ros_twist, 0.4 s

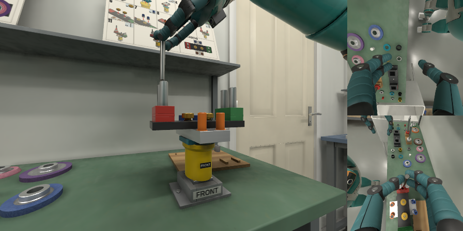R 402 -80 314, 14 73 -67, 99 -6 14, 1, tips 0 -9 145, 12 8 146, -12 10 146. L 317 207 235, 1 -1 -100, -100 3 -1, 56, tips 0 37 146, 12 -36 147, -12 -36 147. Base. Head -18 0. Camera 185 -28 161, 95 -31 0, -31 -95 0

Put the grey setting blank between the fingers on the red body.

right_twist: {linear: {x: 0.000, y: -0.002, z: -0.030}, angular: {x: -0.04, y: 0.00, z: 0.00}}
right_gripper: {position: 0.000}
right_thumb: {thumb_x: 0.000, thumb_y: 0.000, thumb_z: 0.000}
right_index: {index_x: 0.000, index_y: 0.000, index_z: 0.000}
right_middle: {middle_x: 0.000, middle_y: 0.000, middle_z: 0.000}
left_twist: {linear: {x: 0.000, y: 0.000, z: 0.000}, angular: {x: 0.00, y: 0.00, z: 0.00}}
left_gripper: {position: 0.056}
left_thumb: {thumb_x: 0.000, thumb_y: 0.000, thumb_z: 0.000}
left_index: {index_x: 0.000, index_y: 0.000, index_z: 0.000}
left_middle: {middle_x: 0.000, middle_y: 0.000, middle_z: 0.000}
cmd_vel: {linear: {x: 0.000, y: 0.000}, angular: {z: 0.000}}
head: {pan: 0.00, tilt: 0.00}
